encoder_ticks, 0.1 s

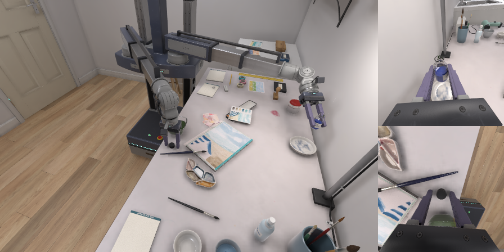R joints -42 190 207 0 -90 -140, 639 370 753, 0 0 -100, 4 -100 0, 44. L joints 74 158 164 61 -60 105, 456 929 890, 87 27 -42, 29 -96 0, 31. Torso joints 503. Camera 1134 611 1363, -70 -23 -67, -32 95 1
1566,190,207,2050,1025,454,44,2890,158,164,2744,1363,3244,31,503

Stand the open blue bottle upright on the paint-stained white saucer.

1565,189,207,2048,1028,454,48,2889,158,164,2744,1363,3243,0,503
